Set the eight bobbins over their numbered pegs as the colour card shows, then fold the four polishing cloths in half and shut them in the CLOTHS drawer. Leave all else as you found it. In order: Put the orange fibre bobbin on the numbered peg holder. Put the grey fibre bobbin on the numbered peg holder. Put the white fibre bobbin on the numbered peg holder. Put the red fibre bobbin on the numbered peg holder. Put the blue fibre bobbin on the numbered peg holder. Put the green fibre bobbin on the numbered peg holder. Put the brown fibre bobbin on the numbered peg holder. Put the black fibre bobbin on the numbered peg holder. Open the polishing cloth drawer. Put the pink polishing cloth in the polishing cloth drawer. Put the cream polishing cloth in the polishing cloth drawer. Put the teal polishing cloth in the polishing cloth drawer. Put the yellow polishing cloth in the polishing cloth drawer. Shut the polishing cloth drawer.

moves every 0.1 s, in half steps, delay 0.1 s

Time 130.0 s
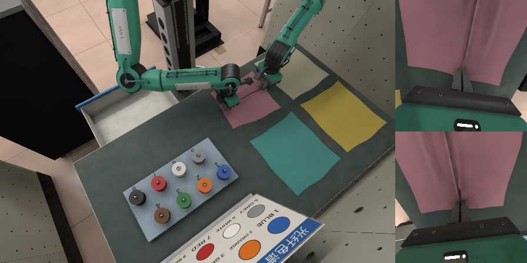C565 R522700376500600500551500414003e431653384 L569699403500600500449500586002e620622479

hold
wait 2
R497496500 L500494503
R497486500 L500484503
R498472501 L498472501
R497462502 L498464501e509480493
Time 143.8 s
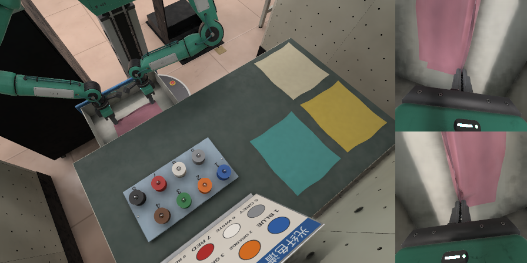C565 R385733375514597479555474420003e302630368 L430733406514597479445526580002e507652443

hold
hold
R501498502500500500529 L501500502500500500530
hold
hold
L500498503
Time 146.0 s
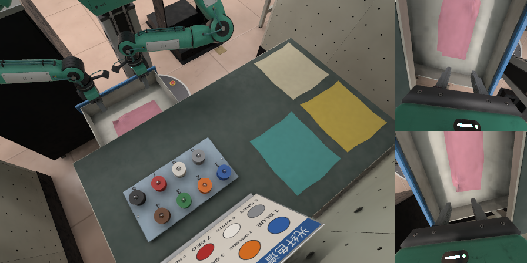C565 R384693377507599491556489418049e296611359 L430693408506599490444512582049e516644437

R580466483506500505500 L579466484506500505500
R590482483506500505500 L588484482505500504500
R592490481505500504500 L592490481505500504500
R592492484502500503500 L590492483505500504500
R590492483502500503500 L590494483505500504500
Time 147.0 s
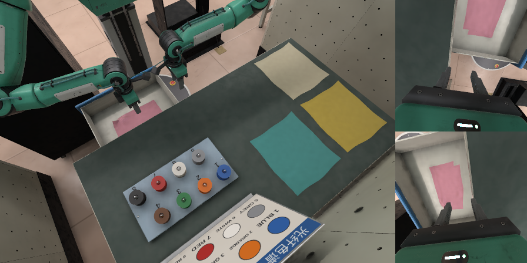C565 R429683367500600500556500417049e339636347 L473683398500600499444500583049e547624454

R594496490 L594498490
R592498491 L591498490
R589498491 L590498488
R583498493 L584498490
R573498493 L573498493e518472524
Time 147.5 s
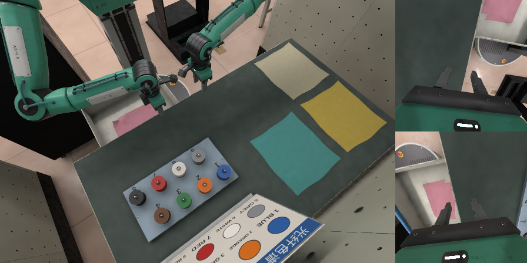C565 R453683364499600500556501417049e363640346 L497683395500600500444500583049e556616466

R562498495 L561498493
R551496493 L551498493
R538498496 L538498496
R526498498 L526498498
R514498499 L513498500
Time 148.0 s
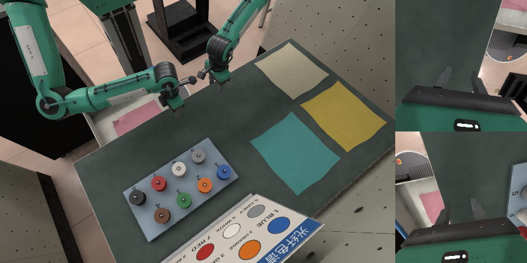C565 R469683363500600500556500417049e378640347 L513683393500600500444500583049e560611472

L503498500
hold
hold
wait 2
R494500499 L494498499
hold
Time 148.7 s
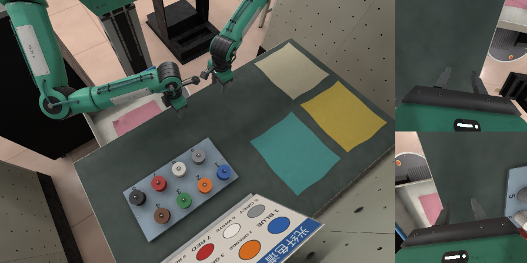C565 R471683362500600500556500417049e380639347 L515683393500600499444500583049e560610472

hold
hold
hold
B501504500
B502511500
B503520500
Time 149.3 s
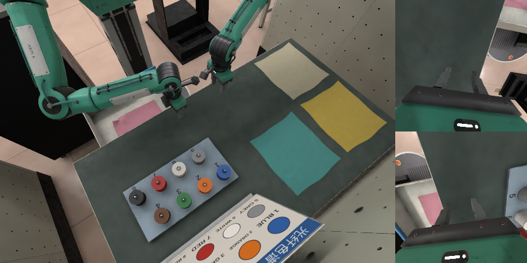C565 R470684362500600500556500417049e380640347 L515683392500600500444500583049e561610472

B504529500
B506537499
L502500503500500500500 B507545499
B508551500
L501498502 B509557500
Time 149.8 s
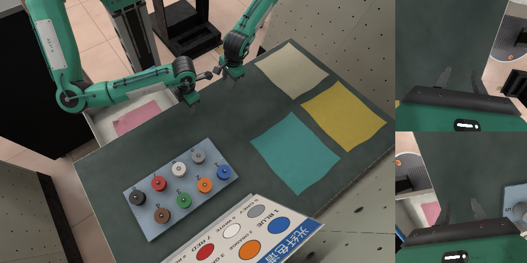C565 R485684369500600500556500417049e395640354 L529683399500600500444500583049e575610478

B510561500
B510566499
B511570500
B511573500
B511573500
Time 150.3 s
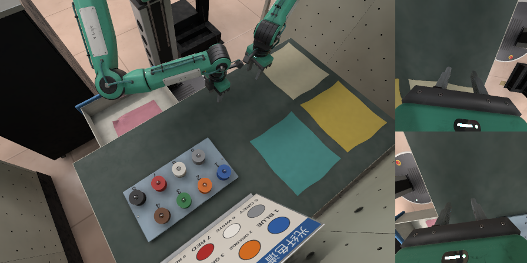C565 R514684383500600500556500417049e424640368 L559683413500600500444500583049e605610492

B511574499
B512573499
B511571500
B511567500
B510564500
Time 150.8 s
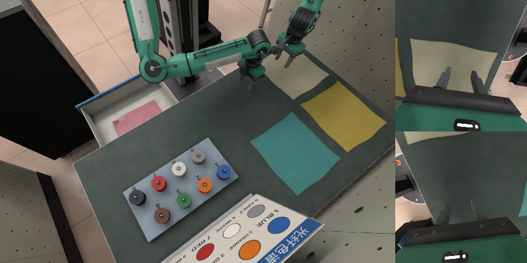C565 R549684399500600500556500417049e458640384 L594683429500600500444500583049e639610508

B509559500
B508554500
B507546499
B506539499
B505531500
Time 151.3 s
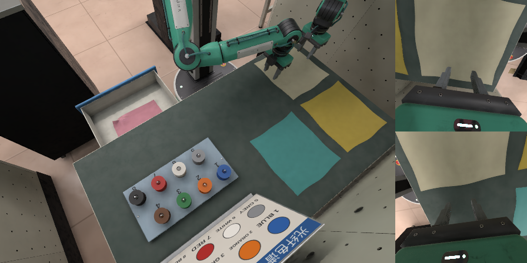C565 R576684412500600500556500417049e485639396 L621683442500600500444500583049e667610520

B504523500
B502515500
hold
hold
hold
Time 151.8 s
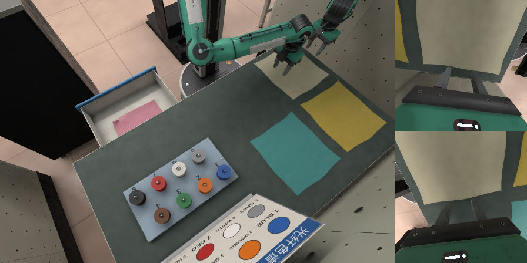C565 R586684416500600500556500417049e495640401 L631683446500600500444500583049e676610525

hold
hold
hold
hold
hold
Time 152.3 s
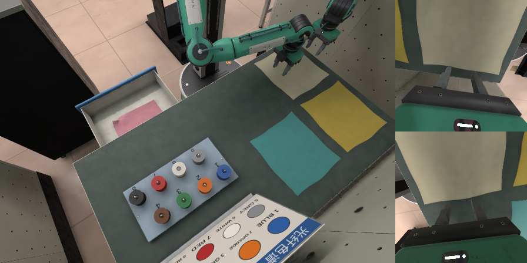C565 R586684416500600500556500417049e495640401 L630683446500600500444500583049e676610525

hold
R498508501 L498508504
R497520502500498500500 L498520507500498500500
R497530502 L497530510
R496534501500496500500 L495534509500496500500
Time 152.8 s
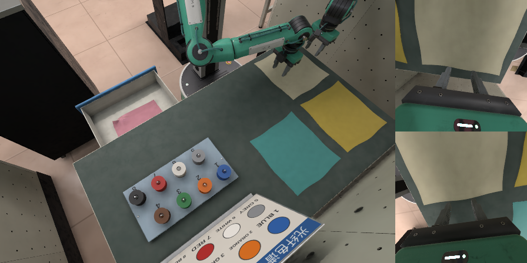C565 R586686416500600500556500417049e495640401 L630685446500600500444500583049e676611526

R497536502 L495536509
R496538501 L496536508500496500500
R497538502499498498500 L498538507
R497536502 L498536504
R498530501 L497530502
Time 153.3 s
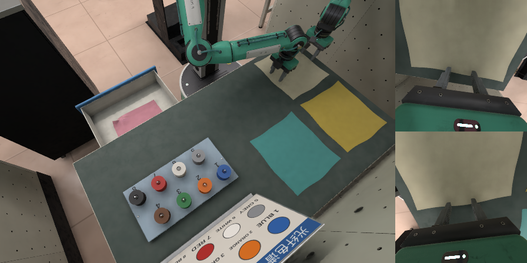C565 R585695416500600500558500419049e494643404 L630695448500600500441500581049e674616527

R498522501 L498522501
R498512501 L498512501
hold
hold
R497504500500500500495 L498504501502500499494
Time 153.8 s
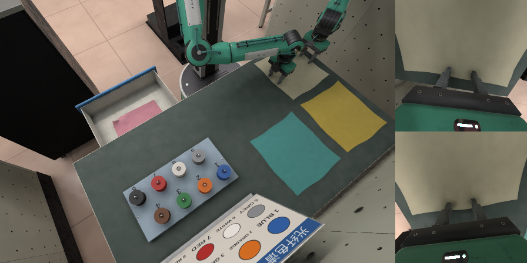C565 R585700416500600500558500419049e493644405 L630699449500600500442500581049e673618526

hold
hold
hold
R497504500500500500493 L500504503500500500494
hold
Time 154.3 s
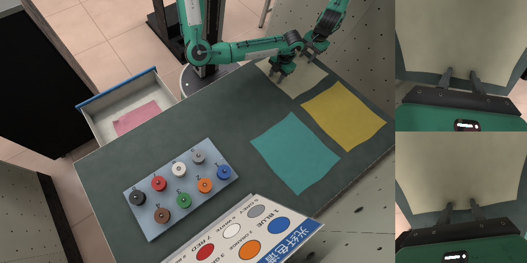C565 R585700416500600500559500419044e493644405 L630699449500600500442500581044e673618526

hold
hold
R497504500499500498494 L498504501500500500494
hold
hold
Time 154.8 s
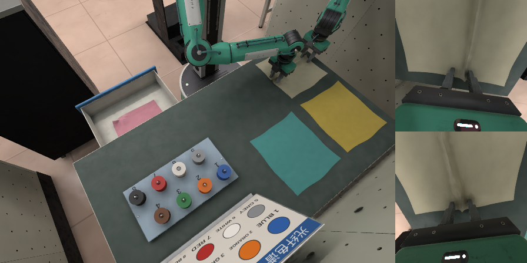C565 R585700416500600500559500419031e493644405 L630699449500600500442500581032e673618526

hold
R497504500500500500494 L498504501500500500494
hold
hold
hold
R497504500498500501494 L500504503500500500494
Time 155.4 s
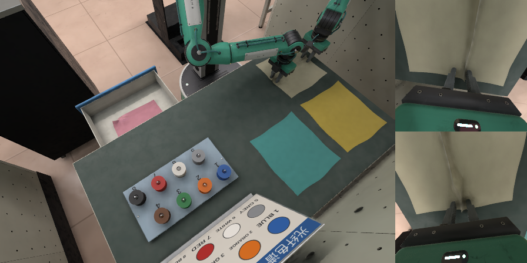C565 R585700416500600500559500419025e493644405 L630699448500600500442500581026e673618526

hold
R498504501500500500500
hold
R497504500500500500494 L498504501500500500493
hold
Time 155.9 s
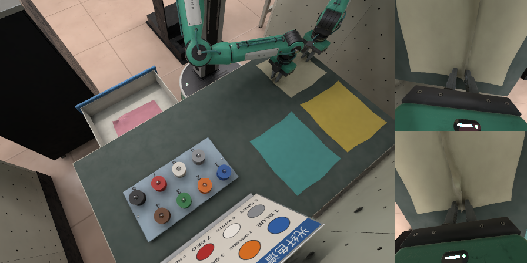C565 R585700416500600500559500419014e494644405 L630699449500600500442500581014e673618526

hold
hold
R496504501500500500495 L500504503500498500495
hold
R497504500500500500497 L500504503500500500497
hold
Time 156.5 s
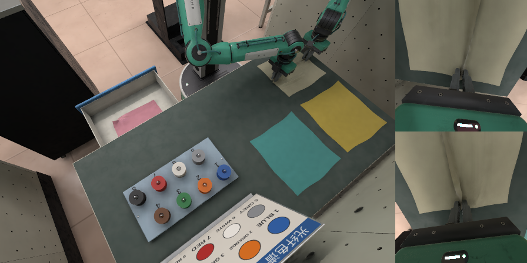C565 R585700416500600500559500419008e494644405 L630699449500600500441500581008e673618526

R496504501500500500497 L500504503502500499497
hold
hold
R496504501500500500504 L500504503500500500504
hold
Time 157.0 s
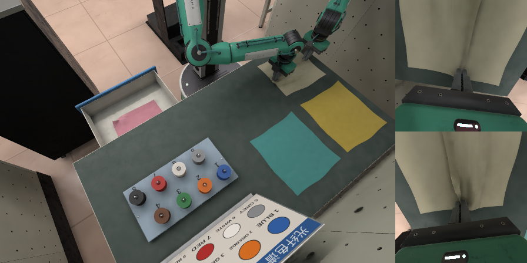C565 R585700416500600500559500419002e493644405 L629699449500600500442500581002e673618526

hold
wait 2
R497492500 L500492503
R496480501 L500480503
R497462500 L500462500
R497450502 L498450501
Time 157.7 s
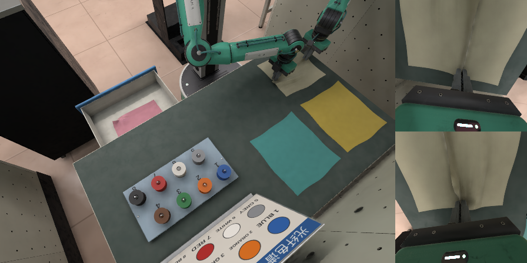C565 R585698416500600500559500419003e493643404 L630698449500600500441500581002e673617527

R497444502 L498442501
R498442501 L496442501e512472496
R498442501 L497442500
R497442500 L498442501
R497442500500502500500 L500442500
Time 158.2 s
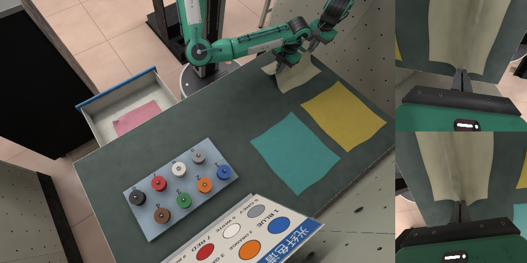C565 R585685417501600500559500419003e494640401 L630684449500600500442500581002e676611527

R497444502 L498444501500502500500
R497442502e513468477 L499442498
R497442502498502501500e514454466 L499442498500502500500
R497446502e512448463 L499444498500502500500
R495452504501502502500e510450467 L498450501
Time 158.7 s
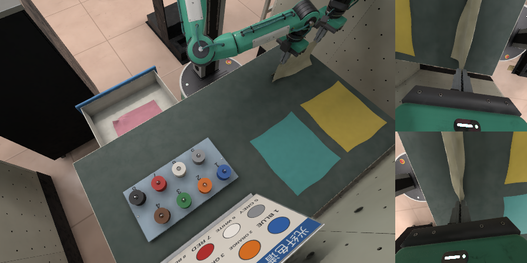C565 R585670417501600499558499418003e497633396 L630669448500600500442500582002e679605527

R497460502e508458474 L500460500500502500500
R497472502502502499500e506470482 L498474501
R497484502e503484490 L498484501
hold
hold
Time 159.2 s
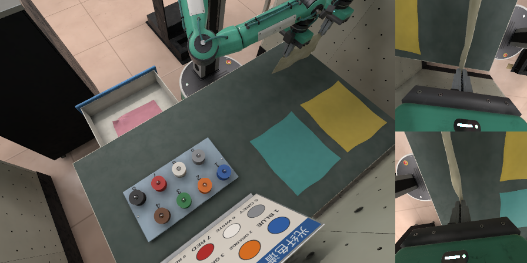C565 R585661417500600500556500417003e498624390 L630661448500600500443500582002e680601527

hold
hold
hold
hold
hold
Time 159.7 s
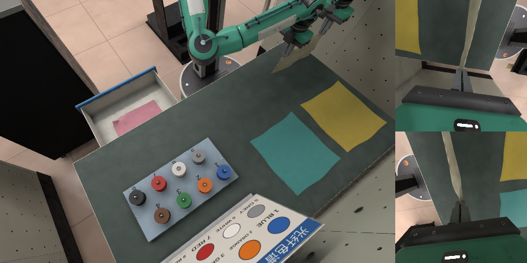C565 R585661417500600500557500418003e498624390 L630660448500600500443500582002e680601527

hold
hold
hold
hold
hold
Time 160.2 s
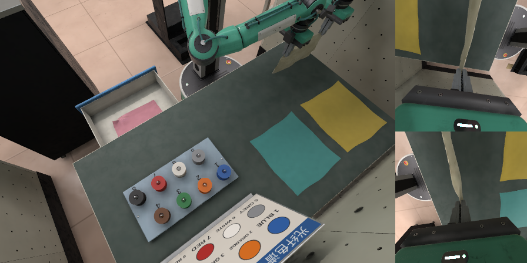C565 R585661417500600500557500418003e498624390 L630661448500600500443500582002e680601527

hold
hold
hold
hold
hold
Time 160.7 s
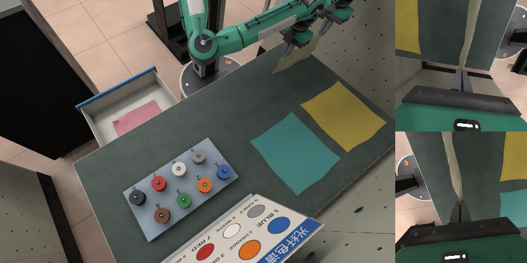C565 R585661417500600500557500418003e498624390 L630661448500600500443500582002e680601527

hold
hold
hold
hold
hold
